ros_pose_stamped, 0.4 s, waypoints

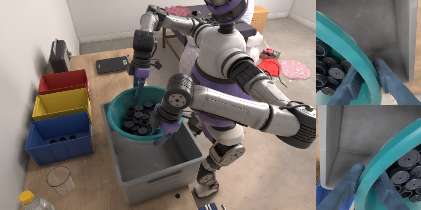R 500 175 1135, 23 16 -96, -9 99 14, 13. L 483 409 1137, 25 -13 -96, -7 99 -15, 13. Camera 589 814 1667, -19 -71 -68, -96 27 -1
right_pose: {position: {x: 0.4995, y: 0.1749, z: 1.1353}, orientation: {x: -0.036, y: 0.989, z: 0.077, w: 0.118}}
right_gripper: {position: 0.0130}
left_pose: {position: {x: 0.4828, y: 0.4095, z: 1.1367}, orientation: {x: -0.046, y: 0.989, z: -0.072, w: 0.123}}
left_gripper: {position: 0.0132}

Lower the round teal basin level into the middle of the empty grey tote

right_pose: {position: {x: 0.5007, y: 0.1731, z: 1.0066}, orientation: {x: -0.029, y: 0.990, z: 0.065, w: 0.118}}
right_gripper: {position: 0.0000}
left_pose: {position: {x: 0.4835, y: 0.4072, z: 1.0071}, orientation: {x: -0.044, y: 0.990, z: -0.056, w: 0.124}}
left_gripper: {position: 0.0000}
